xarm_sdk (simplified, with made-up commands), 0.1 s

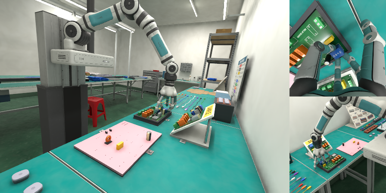R 594 240 32, -1 1 -100, 100 -1 -1, 28, tips 0 -23 146, 89 -29 145, 13 17 146, -13 17 145, -89 -29 146. Base. Camera 850 -522 275, -47 86 -22, 86 50 9
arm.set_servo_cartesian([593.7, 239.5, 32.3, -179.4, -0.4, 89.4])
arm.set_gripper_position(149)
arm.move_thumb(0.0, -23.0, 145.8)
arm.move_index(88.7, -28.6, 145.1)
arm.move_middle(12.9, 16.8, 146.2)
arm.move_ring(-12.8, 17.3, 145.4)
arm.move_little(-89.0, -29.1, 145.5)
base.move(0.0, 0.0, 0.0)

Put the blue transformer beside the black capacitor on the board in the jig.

arm.set_servo_cartesian([593.0, 239.3, 30.7, -179.5, -0.4, 89.4])
arm.set_gripper_position(69)
arm.move_thumb(0.0, -17.5, 143.7)
arm.move_index(89.5, -28.6, 145.2)
arm.move_middle(12.4, 11.3, 144.2)
arm.move_ring(-12.5, 13.7, 144.0)
arm.move_little(-89.3, -29.0, 144.7)
